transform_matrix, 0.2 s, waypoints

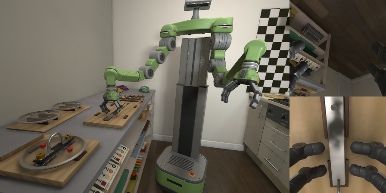R 626 -338 38, 1 0 -100, 31 -95 0, 32, tips 18 -24 130, 18 24 130, -18 24 131, -18 -24 131. L 519 331 198, 31 -14 -94, 39 92 0, 96, tips 18 56 147, 18 -56 147, -18 -56 147, -18 56 147. Base. Camera 1255 269 344, -85 -49 -22, -50 86 3
right matrix: 0.950 0.311 0.014 0.626 0.311 -0.950 0.002 -0.338 0.014 0.002 -1.000 0.038; gripper: 0.032; thumb: 0.018 -0.024 0.130; index: 0.018 0.024 0.130; middle: -0.018 0.024 0.131; ring: -0.018 -0.024 0.131
left matrix: -0.866 0.391 0.312 0.519 0.367 0.920 -0.135 0.331 -0.340 -0.002 -0.940 0.198; gripper: 0.096; thumb: 0.018 0.056 0.147; index: 0.018 -0.056 0.147; middle: -0.018 -0.056 0.147; ring: -0.018 0.056 0.147
base: 0.000 0.000 0.000

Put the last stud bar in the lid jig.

right matrix: 0.983 0.185 0.013 0.605 0.185 -0.983 0.000 -0.356 0.013 0.002 -1.000 0.067; thumb: 0.018 -0.024 0.131; middle: -0.018 0.025 0.131
left matrix: -0.866 0.391 0.312 0.519 0.367 0.920 -0.136 0.332 -0.341 -0.003 -0.940 0.198; gripper: 0.097; index: 0.018 -0.057 0.147; middle: -0.018 -0.057 0.147; ring: -0.018 0.057 0.147
